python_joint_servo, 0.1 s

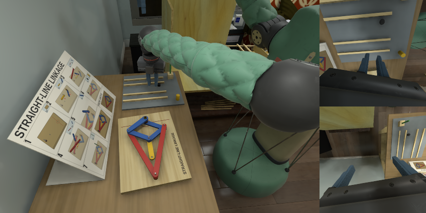R joints -18 126 26 100 124 -88 23, 685 -511 321, 0 0 -100, 0 100 0, 110. L joints 109 13 -104 95 -72 80 -37, 719 -155 100, 0 1 -100, -90 44 0, 21. Torso joints 477. Camera 845 466 576, -17 -69 -71, -97 26 -1
right.servo_j([-0.308, 2.193, 0.456, 1.740, 2.160, -1.540, 0.400])
right.gripper.move(0.110)
left.servo_j([1.907, 0.219, -1.809, 1.662, -1.262, 1.390, -0.649])
left.gripper.move(0.021)
torso.move(0.477)

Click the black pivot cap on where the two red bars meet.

left.servo_j([1.919, 0.132, -1.814, 1.657, -1.246, 1.353, -0.430])
